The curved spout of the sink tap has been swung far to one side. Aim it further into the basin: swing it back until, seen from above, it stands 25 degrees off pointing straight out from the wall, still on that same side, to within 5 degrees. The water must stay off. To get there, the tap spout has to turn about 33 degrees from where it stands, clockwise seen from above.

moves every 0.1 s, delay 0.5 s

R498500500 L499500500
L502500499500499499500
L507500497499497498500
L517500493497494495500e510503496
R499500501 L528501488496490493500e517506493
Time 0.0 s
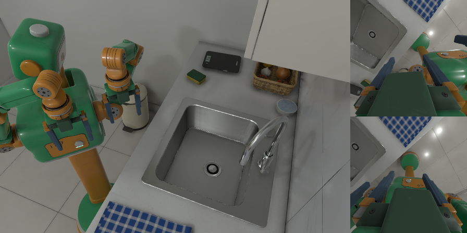C548 R424658365500600500409499458080e379622366 L458659392499600500409499459080e461625436

L536501485495487491500e515505492
L540501484495486490500
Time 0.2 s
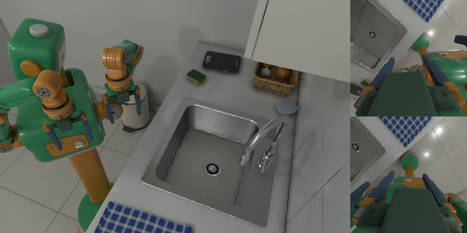C548 R424658365499600500409499458080e379622366 L458659392499600500409499458080e461625435

L540501484494486489500
L540502485494486488500
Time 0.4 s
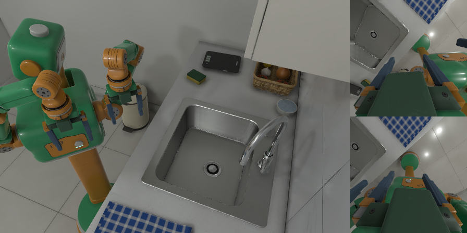C548 R424658365500600500409499458080e379622366 L461659391501600499410501456080e461625435

L541502485494485488500
L542502486494485489500
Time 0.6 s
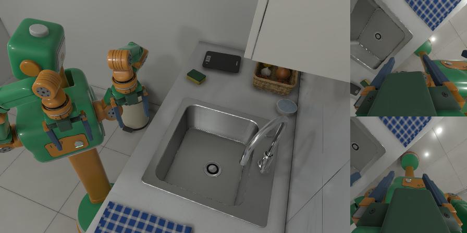C548 R424658365500600500409499458080e379622366 L468659388507600496415504448080e465626434

L542503486494486489500
L542504487494486488500e510504491
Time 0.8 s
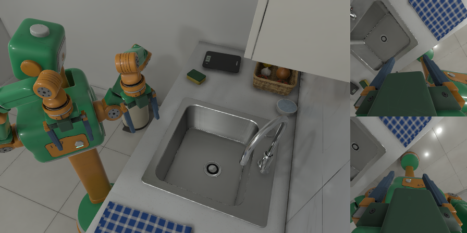C548 R424658365499600500409499458080e379622366 L477659384514599493421507439080e467627432

L542504488494486488500e511505491
L541505489494486488500e510505490
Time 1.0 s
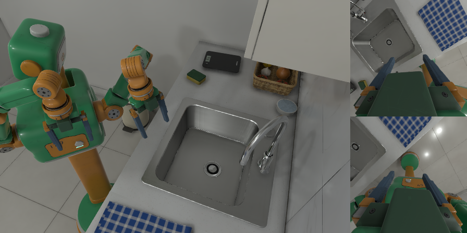C548 R424658365500600500409499458080e379622366 L486660381523597491429511431080e468627431

L541506489494486488500e512507489
L540507490494486489500e511507488
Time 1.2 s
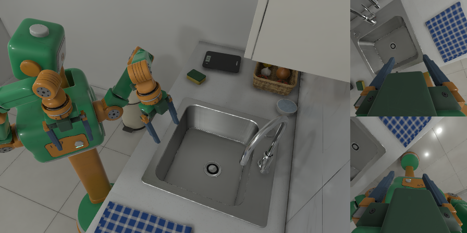C548 R424658365500600500409499458080e379622366 L496661378531595491438512423080e470627428

L541509492494486489500e511508487
L541510493494485488500e513511487
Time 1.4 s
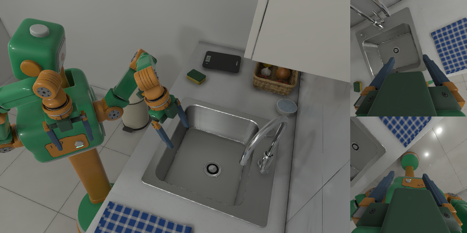C548 R424658365500600500409499458080e379622366 L505662375539592491447514416080e472628426

L540511494494486488500
L539513495494486489500
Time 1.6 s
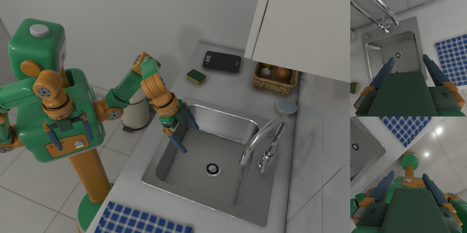C548 R424658365500600500409499458080e379621366 L514663373547588492458514410080e474629424

L539515497494486489500
L540517498494486489500
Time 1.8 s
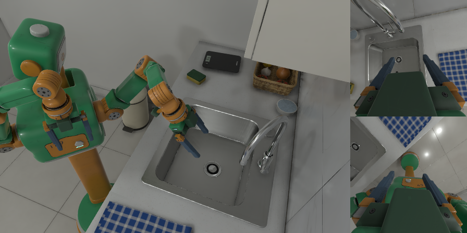C548 R424658365500600500409499458080e379621366 L524665370554584494469513406080e476630421

L536517500495488490500
L532517501495490491500
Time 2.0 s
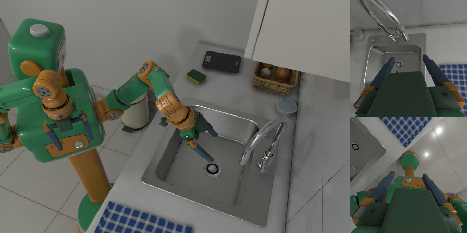C548 R424658365500600499409499458080e379622366 L533668369561579497481511402080e479632418

L526515502496493493500
L520513502498497496500
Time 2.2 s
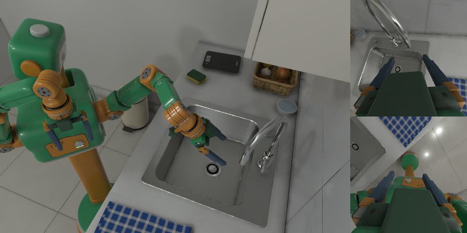C548 R424658365500600499409499458080e379621366 L542671368567575501493508401080e481634414

L513510502
L507506501
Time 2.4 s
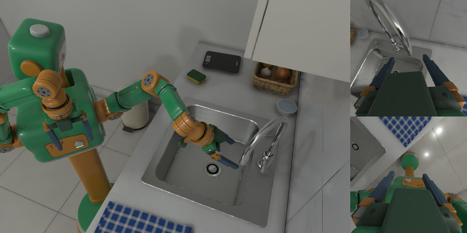C548 R424658365500600499409499458080e379621366 L549674367570571505501506400080e483636410

L503503501500500499500
hold
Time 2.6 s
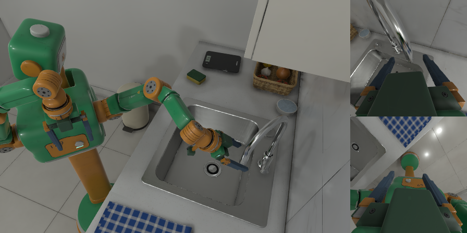C548 R424658365500600500409499458080e379621366 L558679368574566509511501401080e484639406

hold
hold
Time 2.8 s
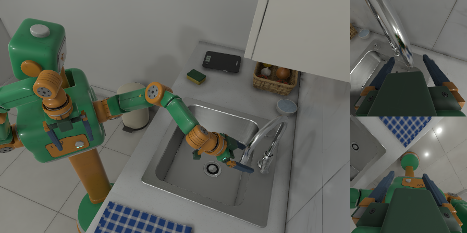C548 R424658365499600500409499458080e379621366 L561682368575565510513500401080e486642404

hold
hold
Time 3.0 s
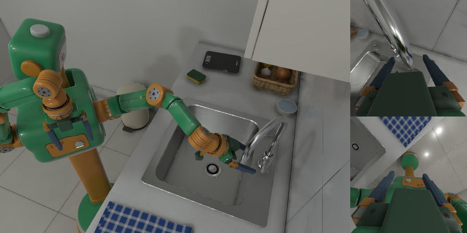C548 R424658365499600500409499458080e379621366 L564683368576565510513500401080e486643403

L497499501
hold
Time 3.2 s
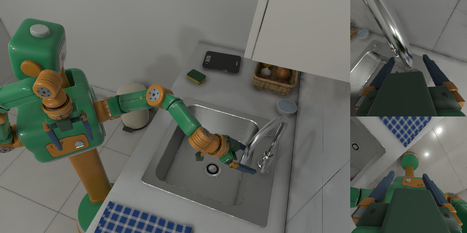C548 R424658365499600500409499458080e379621366 L564684368576564510513500401080e486643402

hold
hold
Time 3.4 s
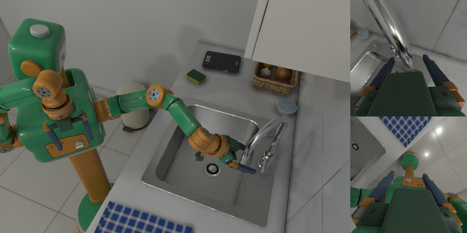C548 R424658365499600500409499458080e379621366 L564684368576564510513500401080e486643402

L498499501500500500462
hold
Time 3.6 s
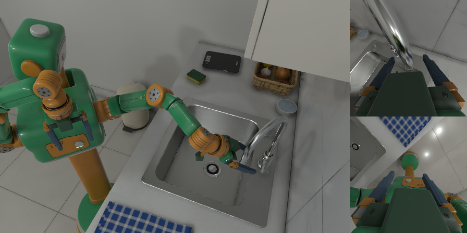C548 R424658365499600500409499458080e379621366 L564684368576564510513500401080e486643403

hold
hold
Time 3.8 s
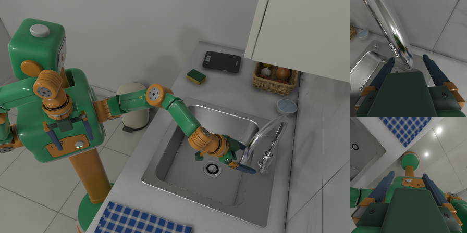C548 R424658365499600500409499458080e379621366 L563684368576564510513500401080e486643403

hold
hold
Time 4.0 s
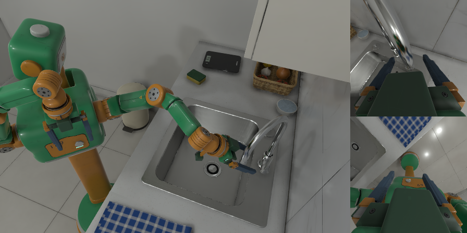C548 R424658365499600500409499458080e379621366 L563684368576564510513500401080e486643403

L498500501500500500477
hold
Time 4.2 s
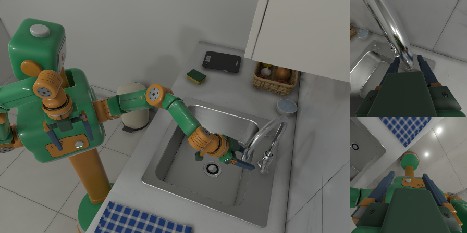C548 R424658365499600500409499458080e379621366 L563683368576564510513500401043e486643403

hold
L498499501500500500493
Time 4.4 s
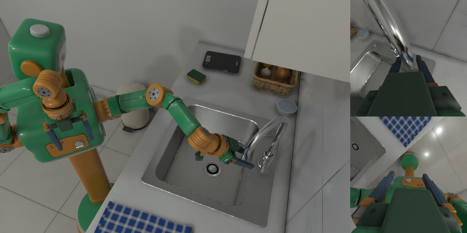C548 R424658365499600500409499458080e379621366 L563683368576564510513500401042e486643403

hold
hold
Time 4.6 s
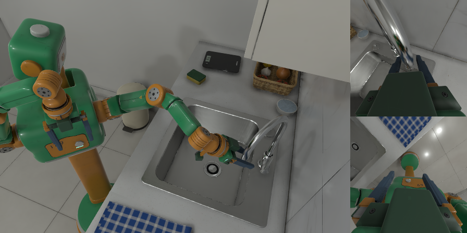C548 R424658365499600500409499458080e379621366 L563683368576564510513500401039e486643403

L498499502500501500504
L496499504501503500500
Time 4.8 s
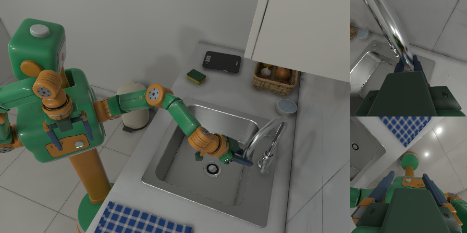C548 R424658365499600500409499458080e379621366 L563684368576564510513500401023e486643403

L493499508501506500500
L490499513501509500500
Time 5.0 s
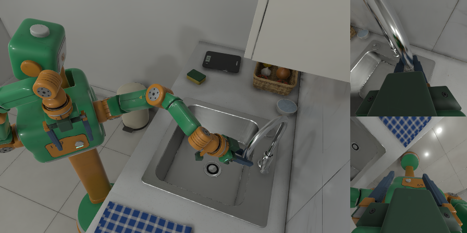C548 R424658365499600500409499458080e379621366 L563684368576564510513500401023e486643403

L488499518501511500500
L487499522501513501500
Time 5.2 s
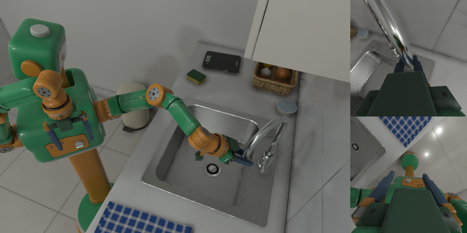C548 R424658365499600500409499458080e379621366 L563684368576564510513499401023e486643403

L488499524501514501500e503522548
L489499522501514500500e500525543
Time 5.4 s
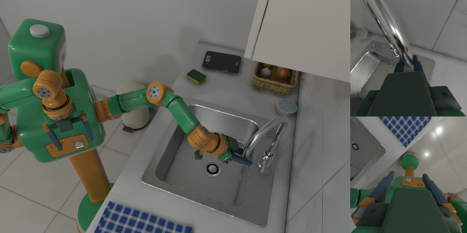C548 R424658364499600500409499458080e379621366 L563683369576564507510500400023e486643405

L491500521501514500500e494519537
L491500521501514500500
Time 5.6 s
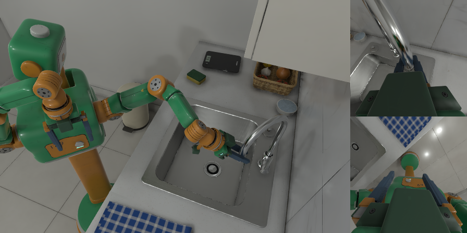C548 R424658364499600500409499458080e379621366 L561683372577564501502500400023e487642412

L492501521501513500500
L494501520501511500500
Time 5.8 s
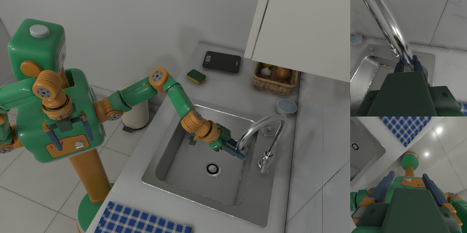C548 R424658365499600500409499458080e379621366 L559683375576564495493500400023e487644423

L496501516502508500500
L497501510502505500500
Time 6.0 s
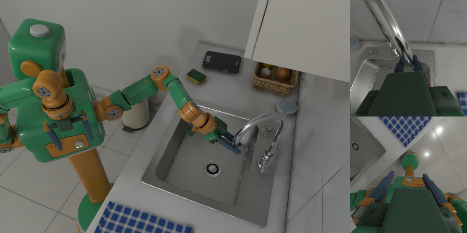C548 R424658365499600500409499458080e379621366 L556683380575564483479499402023e487650433

L498501506501503500500
hold
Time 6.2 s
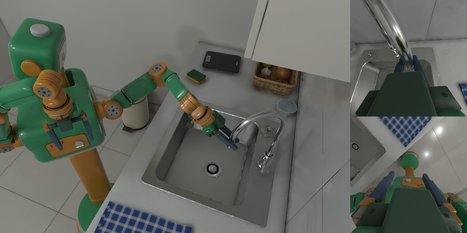C548 R424658365499600500409499458080e379621366 L554683385573564475468499405023e484652440

hold
L499501501501499499523
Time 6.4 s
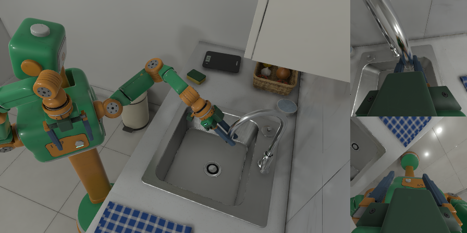C548 R424658365499600500409499458080e379621366 L553683388570564469460499408023e480651446

hold
hold
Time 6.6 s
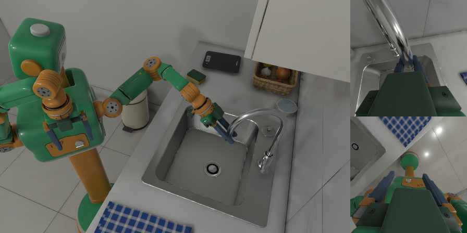C548 R424658365499600500409499458080e379621366 L553683390569564466457499410023e479651448

hold
L498498501500500500534
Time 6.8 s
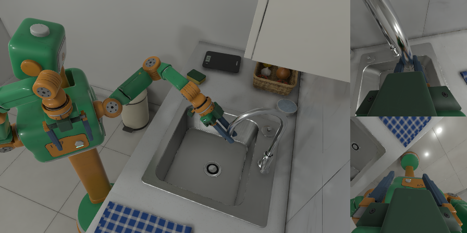C548 R424658365499600500409499458080e379621366 L553683390569564466456499410023e478651449

L495496502
L491492504
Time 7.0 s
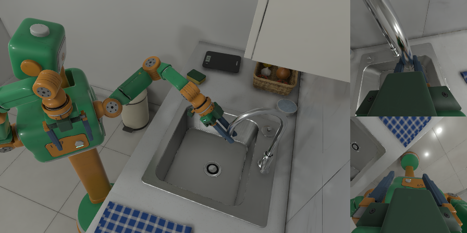C548 R424658365499600500409499458080e379621366 L553683390569564466456499410033e478651449

L483485508
L476478511
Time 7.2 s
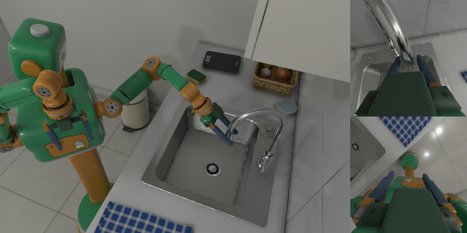C548 R424658365499600500409499458080e379621366 L553684390569564467457500410046e478651449

L472474513
L471473514
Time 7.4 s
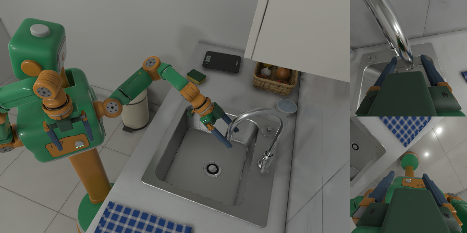C548 R424658365499600500409499458080e379621366 L553683391569564467457500410077e478651449

L472475513e487502510
L475478511e495509508
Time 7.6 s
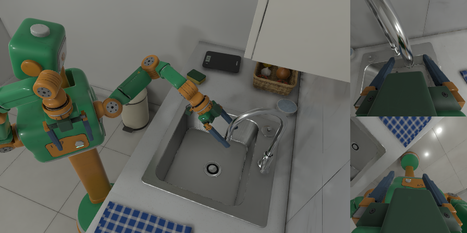C548 R424658365499600500409499458080e379621366 L551681392569564467457500410080e477650449

L483485508e500509505
L489491505e502506502
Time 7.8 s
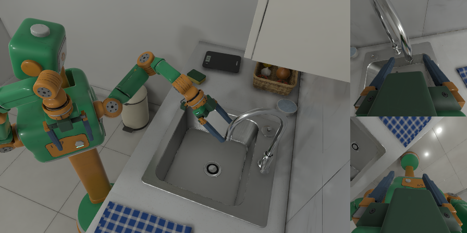C548 R424658365499600500409499458080e379621366 L547678394569564467457500410080e473648452

L494495502e502503500
hold
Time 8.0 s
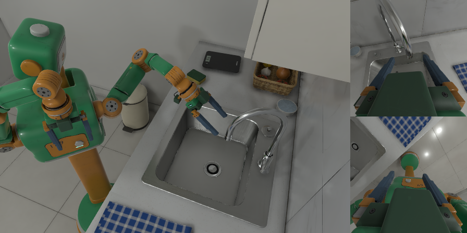C548 R424658365499600500409499458080e379621366 L541672397569564467457500410080e468647455

hold
hold
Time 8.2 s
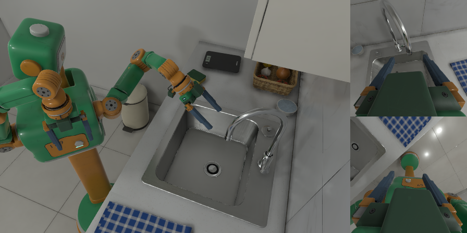C548 R424658365499600500409499458080e379622366 L534666400569564466456500410080e466649457

hold
hold
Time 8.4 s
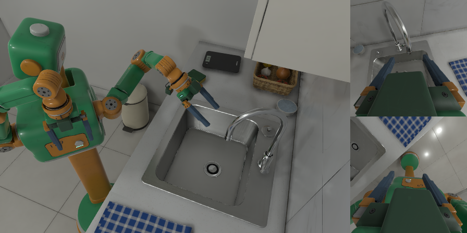C548 R424658365499600500409499458080e379621366 L532664400569564466456500410080e466650458

L499499499
hold
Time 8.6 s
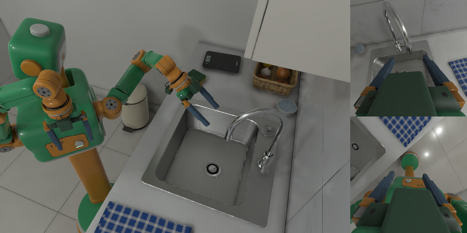C548 R424658365499600500409499458080e379621366 L532664400569564467456500410080e466650458

hold
hold
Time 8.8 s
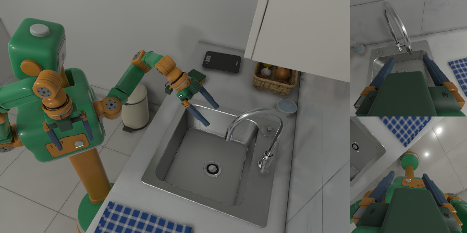C548 R424658365499600500409499458080e379621366 L532664400569564467456500410080e466650458

hold
hold
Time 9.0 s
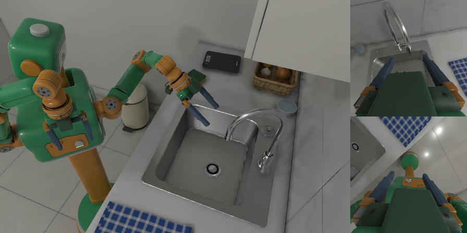C548 R424658365499600500409499458080e379621366 L532664400569564466456500410080e467650458

hold
hold
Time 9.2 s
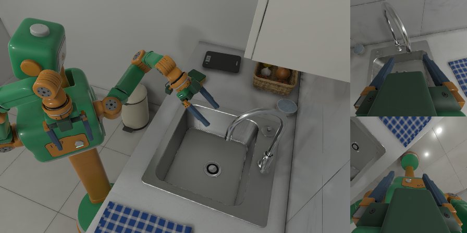C548 R424658365499600500409499458080e379621366 L532664400569564466456500410080e467650457

hold
hold
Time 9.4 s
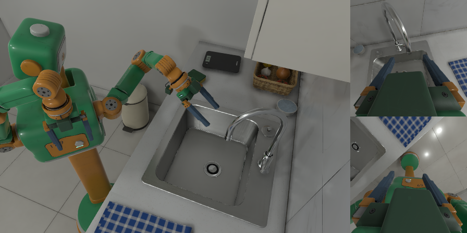C548 R424658365499600500409499458080e379621366 L532664400569564466456500410080e467650457

hold
hold
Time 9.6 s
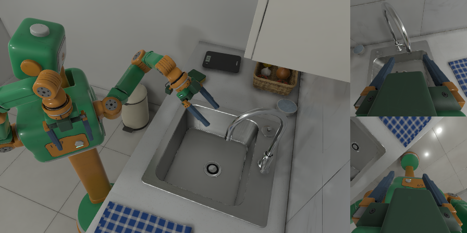C548 R424658365499600500409499458080e379621366 L532664400569564466456500410080e467650457

hold
hold
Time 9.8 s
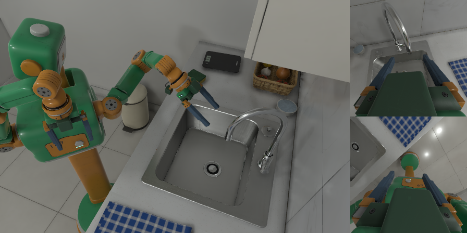C548 R424658365499600500409499458080e379621366 L532664400569564466456500410080e467650457

hold
hold
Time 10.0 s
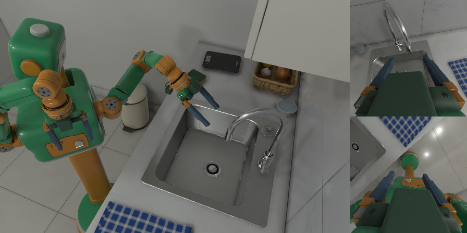C548 R424658365499600500409499458080e379621366 L532664400569564466456500410080e467650457

hold
hold
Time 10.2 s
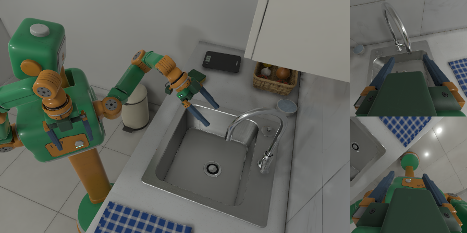C548 R424658365499600500409499458080e379621366 L532664400569564466456500410080e467650457

hold
hold
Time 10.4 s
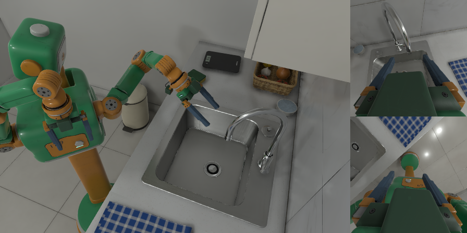C548 R424658365499600500409499458080e379621366 L532664400569564466456500410080e467650457

done
